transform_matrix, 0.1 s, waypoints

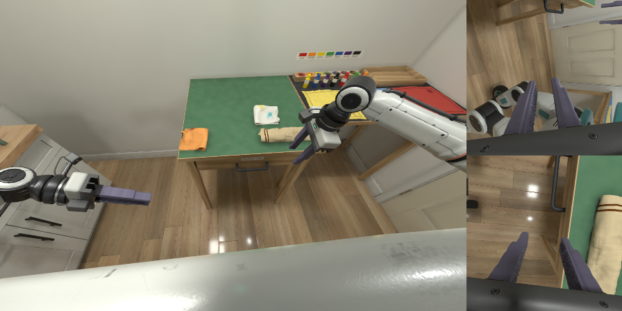R 450 -261 871, 12 15 -98, 99 -6 11, 52. L 332 237 867, -2 -84 -54, -1 -54 84, 24. Base. Head -6 54. Camera 142 -7 1321, 58 -6 -81, -10 -100 0
right matrix: 0.046 0.992 0.118 0.450 0.986 -0.064 0.151 -0.261 0.158 0.110 -0.981 0.871; gripper: 0.052
left matrix: 1.000 -0.013 -0.016 0.332 -0.020 -0.541 -0.841 0.237 0.003 0.841 -0.541 0.867; gripper: 0.024
base: 0.000 0.000 0.000
head: -0.098 0.949

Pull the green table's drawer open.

right matrix: 0.017 0.962 0.273 0.442 0.995 -0.042 0.088 -0.189 0.096 0.271 -0.958 0.838; gripper: 0.044
left matrix: 1.000 -0.013 -0.015 0.332 -0.020 -0.541 -0.841 0.237 0.003 0.841 -0.541 0.867
head: -0.101 0.949
